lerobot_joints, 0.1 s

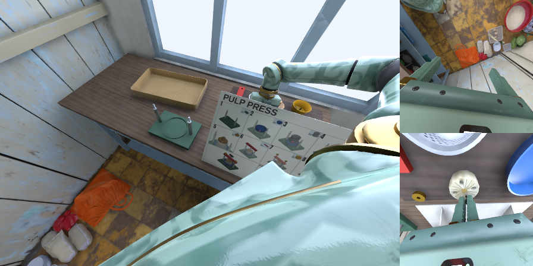R joints 78 80 -93 96 -108 91 25, 366 -447 62, -24 20 -95, -62 -78 -1, 5. L joints 104 3 70 104 29 137 18, 326 553 330, 0 0 -100, 0 100 0, 110. Torso joints 277. Base. Head -28 58. Camera 152 -32 557, 47 -25 -85, -47 -88 0
{"right_j1.pos": 77.8, "right_j2.pos": 79.8, "right_j3.pos": -93.1, "right_j4.pos": 96.5, "right_j5.pos": -108.2, "right_j6.pos": 90.9, "right_j7.pos": 24.5, "right_grip.pos": 5, "left_j1.pos": 104.2, "left_j2.pos": 3.2, "left_j3.pos": 70.5, "left_j4.pos": 104.3, "left_j5.pos": 28.7, "left_j6.pos": 137.3, "left_j7.pos": 18.3, "left_grip.pos": 100, "t1.pos": 276.6, "forward.pos": 0.0, "left.pos": 0.0, "turn_left.pos": 0.0, "pan.pos": -28.1, "tilt.pos": 58.0}

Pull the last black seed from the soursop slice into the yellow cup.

{"right_j1.pos": 78.3, "right_j2.pos": 80.2, "right_j3.pos": -93.1, "right_j4.pos": 96.7, "right_j5.pos": -109.0, "right_j6.pos": 92.0, "right_j7.pos": 23.2, "right_grip.pos": 5, "left_j1.pos": 104.2, "left_j2.pos": 3.2, "left_j3.pos": 70.5, "left_j4.pos": 104.3, "left_j5.pos": 28.7, "left_j6.pos": 137.3, "left_j7.pos": 18.3, "left_grip.pos": 100, "t1.pos": 276.5, "forward.pos": 0.0, "left.pos": 0.0, "turn_left.pos": 0.0, "pan.pos": -27.9, "tilt.pos": 58.0}
